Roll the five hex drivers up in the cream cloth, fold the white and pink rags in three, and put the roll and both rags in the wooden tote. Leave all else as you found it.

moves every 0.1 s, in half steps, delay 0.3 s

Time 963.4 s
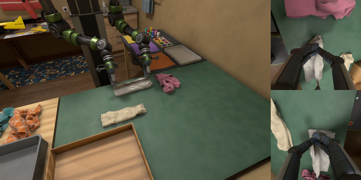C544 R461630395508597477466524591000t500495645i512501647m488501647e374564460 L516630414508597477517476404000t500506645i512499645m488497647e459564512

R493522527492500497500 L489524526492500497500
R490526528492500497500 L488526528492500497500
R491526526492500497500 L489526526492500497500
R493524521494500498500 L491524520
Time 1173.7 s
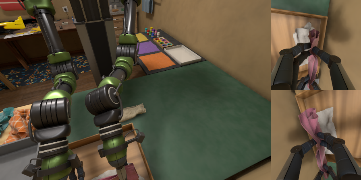C544 R453610257511594467483534592000t500501644i512512649m488517644e411585369 L487610267511594467529466411000t500499644i512482644m488487648e487574387

R507522481496500499500 L507522479
R505516485 L505516485
L505508493
L503502499498500499500
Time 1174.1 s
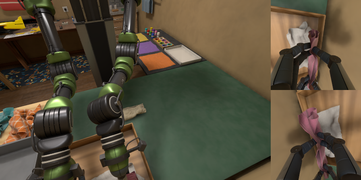C544 R454614252511593466483536592000t500501644i512512649m488517644e411583366 L488614262511593466529464411000t500499644i512482644m488487648e487571383

hold
L501498503
hold
hold
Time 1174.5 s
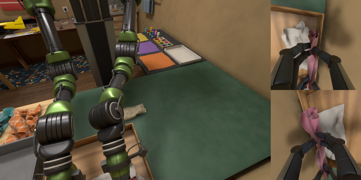C544 R455617250512593465483537591000t500501644i512512649m488517644e412583365 L489617260512593465529463412000t500499644i512482644m488487648e487569382

L501498503
hold
hold
R501496503 L503496503
hold
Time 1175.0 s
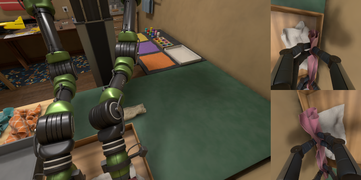C544 R455617250512593465483537591000t500501644i512512649m488517644e412583365 L489617260512593465529463412000t500499644i512482644m488487648e487569382

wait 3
R499502502 L501502504
R499506502 L501506504
R499512504 L501512504
R499516504 L501516504
R499518504 L501518504
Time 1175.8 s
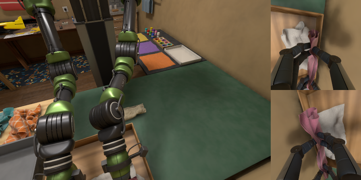C544 R455617250512593465483537591000t500501644i512512649m488517644e412583365 L489617260512593465529463412000t500499644i512482644m488487648e487569382

R499520504 L501520504
R498520506 L500520506
R499518510 L499518508
R497518514502500501500 L497518514502500501500
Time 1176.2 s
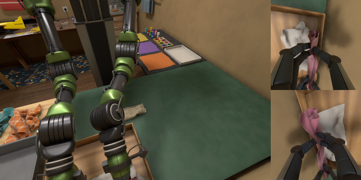C544 R455619250512593465483537591000t500501644i512512649m488517644e412583366 L489619260512593465529463412000t500499644i512482644m488487648e487570382

R496516518504500501500 L496516518504500501500
R495516520 L495516520
R495516520504500501500 L495516521504500501500
R495516521504500501500 L495518521504500501500
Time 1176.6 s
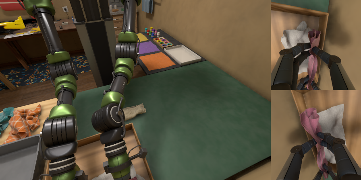C544 R455623251512593465483537591000t500501644i512512649m488517644e411584367 L488623261512593465529463412000t500499644i512482644m488487648e487570382

R493516521506500502500 L495516521506500502500
R493516521506500502500 L495516521506500502500
R493516521508500503500 L494516523508500503500
R495518521508500503500 L494520523508500503500
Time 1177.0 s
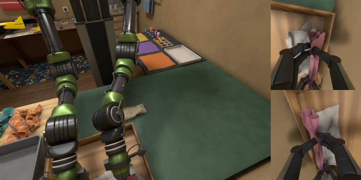C544 R454626254511594467483535592000t500501644i512512649m488517644e411585368 L487626264511594467529465411000t500499644i512482644m488487648e487572384

R494520523508500503500 L494520523508500503500
R494520523508500503500 L494520523508500503500
R494518523508500503500 L495518521508500503500
R495518521508500503500 L495518521508500503500
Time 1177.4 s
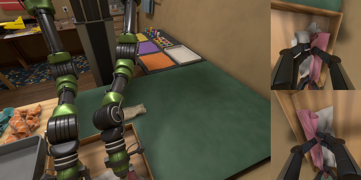C544 R453629257510595471483531594000t500501644i512512649m488517644e410586370 L486629267510595471529469410000t500499644i512482644m488487648e487573386

R495516520508500503500 L495516521508500503500
R493516519508500503500 L495518521508500503500
R493516519508500503500 L495516520508500503500
R494514517506500502500 L497514516
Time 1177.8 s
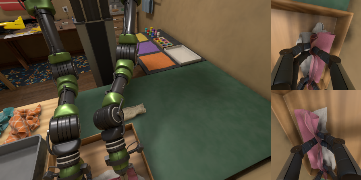C544 R452632261508596475482526595000t500501644i512512649m488517644e409587371 L485632271509596475530473408000t500499644i512482644m488487648e487574387

R497512514506500502500 L497510514506500502500
R499506510 L499506510
hold
hold
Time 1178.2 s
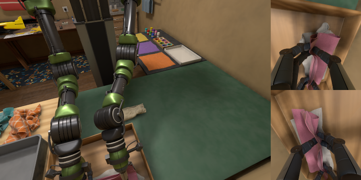C544 R451635264507597479482522596000t500501644i512512649m488517644e409587372 L484635274507597479530477407000t500499644i512482644m488487648e487575387

hold
Lt500486492m500519492
R500498500t500503496i500488494m500501500 Lt500496496i500499501m500511495
R501498498502500501500t500484501i500504497m500507502 L502496501502500501500t500516501i500493502m500496498
R501498496504500501500t500475502i500516498m500511503 L503496499504500501500t500524502i500490503m500485499
Rt500470502i500519499m500510502 Lt500530502i500491502m500482499
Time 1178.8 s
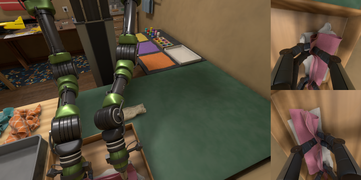C544 R451636265506598480482520596000t500501644i512512649m488517644e409587372 L484636275507598480530479407000t500499644i512482644m488487648e487575387

R503498497504500501500t500480501 L501496496504500501500m500486500
R501498496504500501500t500490500i500507500 L501496498t500510500m500494500
R501496496504500501500i500502500 L501494498504500501500
R501498498504500501500 L503496499503500503500
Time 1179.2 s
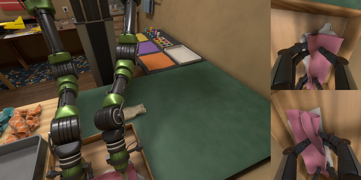C544 R451636264506598482482519596028t500479645i512523646m488526646e410586371 L484636274506598482530481407028t500520646i512473646m488477647e487574386

R503498499504500501500 L503494499503500503500
R503498497504500501500 L503496499504500501500
L503496499504500501500
R501498498502500501500 L503496499
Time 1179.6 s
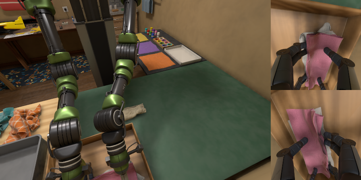C544 R451636263505599484482517597042t500470645i512529646m488529646e410585369 L484636273506599484530483406042t500530646i512471646m488471647e487572384

R500498500502500501500 L502496501502500501500
hold
hold
hold
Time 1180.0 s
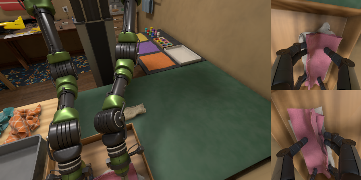C544 R451636262505599486481515597042t500470645i512529646m488529646e411584367 L485636273505599486531485406042t500530646i512471646m488471647e487571383

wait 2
R499496502502502501500 L499496504502500501500
R495496502504502501500 L498496506504500501500
R492494504506504502500 L497494508508500503500
R488492504508504503500 L498494512508500503500
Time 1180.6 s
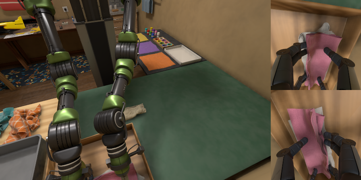C544 R451636262505599487481514597042t500470645i512529646m488529646e411584367 L485636273505599486531486406042t500530646i512471646m488471647e487570382

R485490506509506503500 L497492514509500503500
R485490507511506504500 L497492516509500503500
R484490509509506503500 L497492516509500503500
R483492511509504503500 L496492518509500503500
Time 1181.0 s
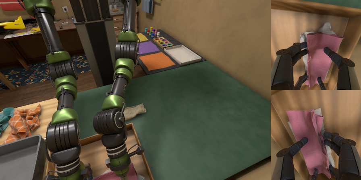C544 R450636263504599489483511598042t500470645i512529646m488529646e411583366 L484635273503599490531489405042t500530646i512471646m488471647e487569381

R480492514509504503500 L495492520509502503500
R480494516509504503500 L495492521509500503500
R477494517509504503500 L495492521508500503500
R476496519509504503500 L494492523508500503500
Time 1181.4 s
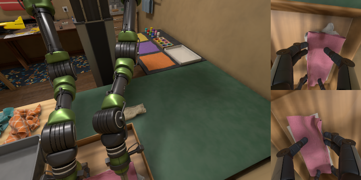C544 R447635264501600495486505599042t500470645i512529646m488529646e411582364 L484634276502600495531495405042t500530646i512471646m488471647e487569381

R479496518509504503500 L494494523506500502500
R483496519 L495494521506500502500
R485496520506502502500 L495494520
R488498521 L496494518
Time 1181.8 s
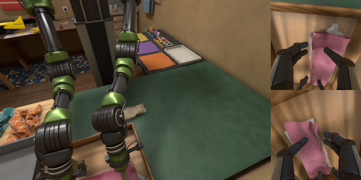C544 R444634266500600500488500599042t500470645i512529646m488529646e410582364 L483633279500600500531500405042t500530646i512471646m488471647e487570382

R491498520 L496496518
R491498520502500501500 L496496518
R492498516502500501500 L495496513
R495500515 L496496511
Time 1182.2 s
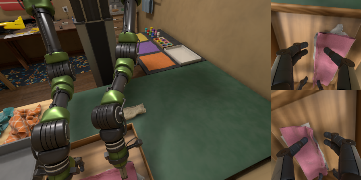C544 R441634269499600504490496599042t500470645i512529646m488529646e409583366 L482632282499600502531502405042t500530646i512471646m488471647e487572384

R497500509
hold
hold
hold
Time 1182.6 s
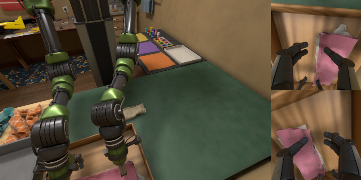C544 R439634272498600505490495599042t500470645i512529646m488529646e408585368 L481632284499600502531502405042t500530646i512471646m488471647e487573386

R502488505t500491500i500509500m500509500 L501490504t500508500i500491500m500492500
R504476508498500499500t500483500i500517500m500518500 L502480507t500516500i500483500m500484500
R505462510496498499500t500483500i500517500m500518500 L501468509498500499500t500518500i500482500m500482500
R506450513494498498500i500512500 L500458511
R507444515494498498500 L500450513498500499500
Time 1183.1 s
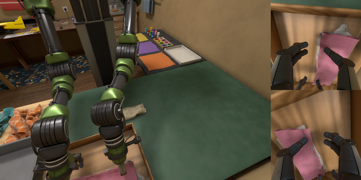C544 R439634272498600505490495599045t500468645i512531646m488530646e408585368 L481632284499600502531502405045t500532646i512470647m488470647e487574386

R509442518494498498500m500502500 L501448515498500499500
R512448527 L504454525
R517456538496496499500 L508462537498500499500
R523466557498494499500 L513470555
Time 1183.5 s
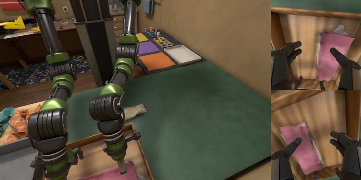C544 R440627274499600503489497599078t500452645i512547647m488547646e408586370 L481626286500600501531501405079t500549646i512453647m488453647e487575388

R527476569500492500500 L518478570
R530482578500492500500 L521484579
R531486581500494500500 L522486582
R532486583500494500500 L522486582
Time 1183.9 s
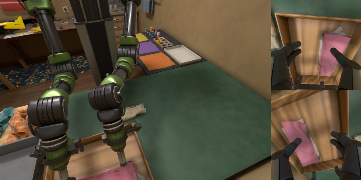C544 R443619279500600500487500599079t500451645i512548647m488548646e408588373 L482619290500600500531500405080t500549646i512452647m488452647e487579392

R532488583502492501500 L522486582
R531486583502492501500 L522488582
R531486583500492500500 L522488582
R530490585500492500500 L522490584
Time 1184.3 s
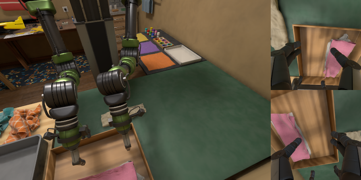C544 R448617292500600500483500599079t500451645i512548647m488548646e408592381 L485617303500600500531500405080t500549646i512452647m488452647e489586402

R529496588500492500500 L518494587
R525502591502494501500 L515500590
R525506593502494501500 L515506592
R524508595502492501500 L513510591
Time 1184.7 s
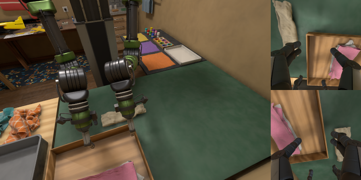C544 R453615305500600500478500598079t500451645i512548647m488548646e407594389 L489615316500600500531500405080t500549646i512452647m488452647e491592413

R523510597500492500500 L512510593
R523510597500492500500 L512510593
R522512595500492500500 L513512591
R518516582 L510518580
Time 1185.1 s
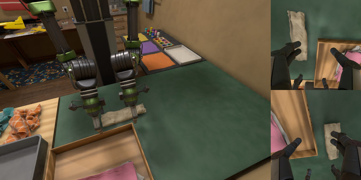C544 R457616320499600500475500597079t500451645i512548647m488548646e404597398 L491616331500600500531500405080t500549646i512452647m488452647e493596426

R515524567503496499500 L508524562
R509536541 L505534540
R505542523501498498500 L503542522
R503542510 L500542511
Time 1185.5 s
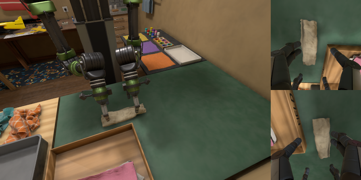C544 R461618335499600500470500596079t500451645i512548647m488548646e399599406 L494618346500600500531500405080t500549646i512452647m488452647e494599440

R501534504 L500534506
R501520504 L499520504
R499510504
L499502502
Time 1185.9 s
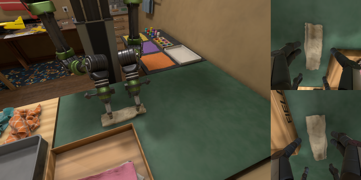C544 R462624340500600500469500595079t500451645i512548647m488548646e396599410 L494624351500600500531500405080t500549646i512452647m488452647e495599448

hold
hold
hold
hold
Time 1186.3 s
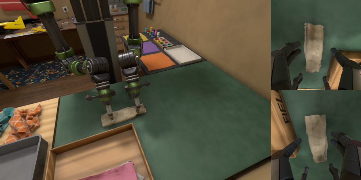C544 R462627341500600500469500595079t500451645i512548647m488548646e395599411 L494627351500600500531500405080t500549646i512452647m488452647e495599449

L497500501
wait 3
R499504502t500496500i500504500m500504500 L499504502t500505500i500495500m500495500
R499512502 L499510504
R499520502 L498520506
R501528503 L497528508
R501532503t500499500 L499532508
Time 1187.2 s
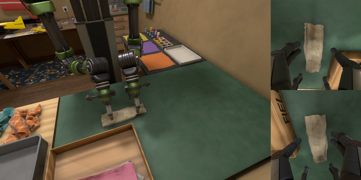C544 R462627341500600500469500595081t500451645i512548647m488548646e395599411 L494627351500600500531500405082t500550646i512451647m488451647e495599449

R501534503 L499534508
R499532502 L500532506
R499530502 L498530506
R499526502 L499526504
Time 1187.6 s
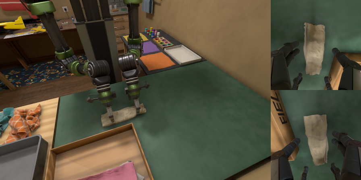C544 R462631341500600500469500595087t500447645i512551647m488551646e394599412 L494631352500600501531501405089t500554646i512448647m488447647e495599451

R499524502 L499524504
R499522502 L499522502
R499522502 L499522502
R499520502 L499520502
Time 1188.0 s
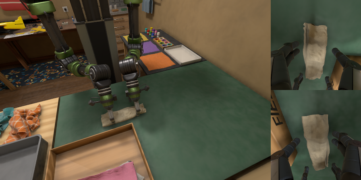C544 R462636341500600500469500595087t500447646i512551647m488551646e393599412 L494636352500600500531500405089t500554646i512448647m488447647e495599453

R497522501 L499520502
R497522501 L499522502
R497520501 L499520502
R499516502 L499518502
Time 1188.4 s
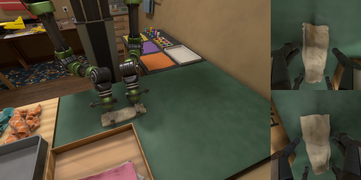C544 R462640341500600500469500595087t500447646i512551647m488551646e393599413 L494640353500600500531500405089t500554646i512448647m488447647e495599454

R499514502 L499514502
hold
hold
hold
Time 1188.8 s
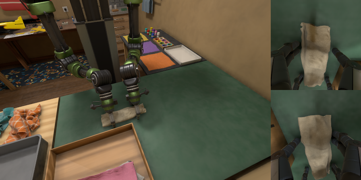C544 R462644341500600500469500595087t500447646i512551647m488551646e392599413 L494644353500600500531500405089t500554646i512448647m488447647e495599454

hold
Rt500505500i500495500m500495500 Lt500496500i500505500m500505500
hold
Rt500505500i500495500m500495500 Li500505500
Rt500505500i500495500m500495500 Lt500496500i500505500m500505500
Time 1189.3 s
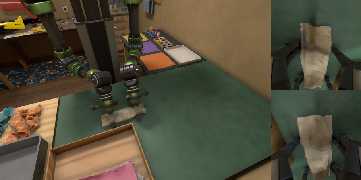C544 R462645341500600500469500595087t500447646i512551647m488551646e392599414 L494645353500600500531500405089t500554646i512448647m488447647e495599455

Rt500505500i500495500m500495500 Lt500496500i500505500m500505500
Rt500505500i500495500m500495500 Lt500496500i500505500m500505500
Rt500505500i500495500m500495500 Lt500496500i500505500m500505500
Rt500505500i500495500m500495500 Lt500496500i500505500m500505500
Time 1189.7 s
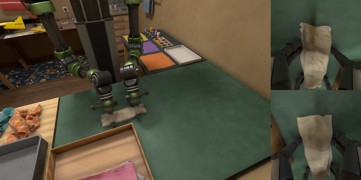C544 R462645341500600500469500595074t500454646i512545647m488545646e392599414 L494645353500600500531500405079t500549646i512454646m488453647e495599455

Rt500505500i500495500m500495500 Lt500496500i500505500m500505500
Rt500505500i500495500m500495500 Lt500496500i500505500m500505500
Rt500505500i500495500m500495500 Lt500495500i500505500m500505500
Rt500505500i500495500m500495500 Lt500495500i500505500m500505500
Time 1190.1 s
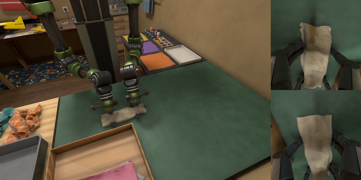C544 R462645341500600500469500595063t500459646i512540647m488540646e392599414 L494645353500600500531500405068t500544646i512460646m488459647e495599455

Rt500505500i500495500m500495500 Lt500495500i500505500m500505500
Rt500505500i500495500m500495500 Lt500495500i500505500m500505500
Rt500505500i500495500m500495500 Lt500495500i500505500m500505500
Rt500505500i500495500m500495500 Lt500495500i500505500m500505500
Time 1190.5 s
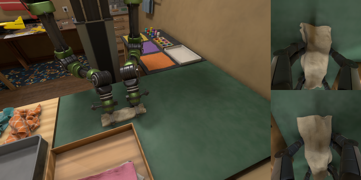C544 R462645341500600500469500595053t500464646i512535647m488535647e392599414 L494645353500600500531500405057t500539646i512465647m488465647e495599455

Rt500505500i500495500 Lt500495500i500505500m500505500
Rt500501500i500495500m500494500 Lt500494500i500505500m500505500
Ri500494500 Lt500494500i500505500m500506500
Lt500494500i500505500m500506500
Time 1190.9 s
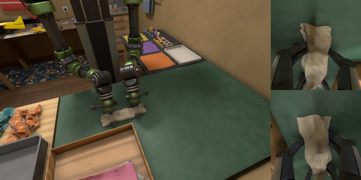C544 R462645341500600500469500595049t500466646i512531647m488534647e392599414 L494645353500600500531500405047t500534646i512470647m488469647e495599455

R500500500t500501499i500494499m500494499 Lt500494500i500505500m500506500
Ri500493499m500494499 Lt500493499i500506500m500507499
Rm500494499 Lt500493499i500506500m500507499
Rt500501500m500495500 Lt500493499i500506499m500507499
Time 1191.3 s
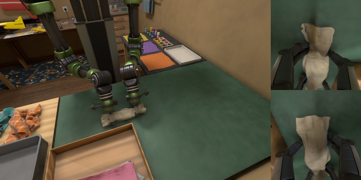C544 R462645341500600500469500595049t500465646i512529647m488532647e392599414 L494645353500600500531500405039t500529646i512475647m488473647e495599455

Ri500494500m500495500 Li500506499
Rt500501500i500494500m500495500 Lt500499499i500506499m500506499
Ri500494500m500494500 Li500506500m500506500
Ri500493500 Lt500501500i500505500m500506500
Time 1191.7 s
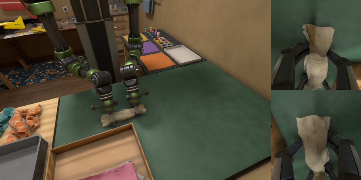C544 R462645341500600500469500595045t500464646i512526647m488527647e392599413 L494645353500600500531500405029t500524646i512479647m488478647e495599455

Rt500501500i500493499m500494500 Li500505500m500506500
Rt500501500i500492499m500493499 Li500506499m500507499
Rt500501500i500492499m500493499 Li500506500m500507500
Rt500501500i500492499m500492499 Li500506500m500507500
